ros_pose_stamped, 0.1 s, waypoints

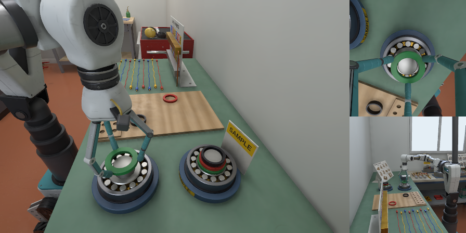R 469 -350 946, 0 0 -100, -100 -6 0, 72, tips 0 -42 199, 37 22 199, -37 22 199. Base. Camera 577 -606 1270, 5 80 -60, 100 -4 3
pose: {position: {x: 0.4692, y: -0.3496, z: 0.9461}, orientation: {x: -0.727, y: 0.686, z: 0.001, w: 0.002}}
gripper: {position: 0.0725}
thumb: {thumb_x: 0.0000, thumb_y: -0.0417, thumb_z: 0.1987}
index: {index_x: 0.0367, index_y: 0.0218, index_z: 0.1989}
middle: {middle_x: -0.0374, middle_y: 0.0223, middle_z: 0.1992}
base: {forward: 0.0000, left: 0.0000, turn_left: 0.000}

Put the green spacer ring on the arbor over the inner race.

pose: {position: {x: 0.4699, y: -0.3490, z: 0.9218}, orientation: {x: -0.727, y: 0.686, z: 0.003, w: -0.001}}
gripper: {position: 0.0580}
thumb: {thumb_x: 0.0000, thumb_y: -0.0247, thumb_z: 0.1963}
index: {index_x: 0.0130, index_y: 0.0070, index_z: 0.1939}
middle: {middle_x: -0.0125, middle_y: 0.0091, middle_z: 0.1942}
base: {forward: 0.0004, left: -0.0007, turn_left: 0.000}
